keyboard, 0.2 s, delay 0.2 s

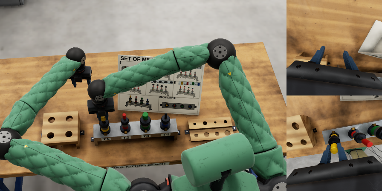R -183 1428 878, 0 100 0, 99 0 13, 21. L -304 1474 1095, 0 100 0, 100 0 -3, 59. Base. Camera 2426, 0 82 57, 100 0 0

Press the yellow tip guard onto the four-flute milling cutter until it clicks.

R> f5 x21
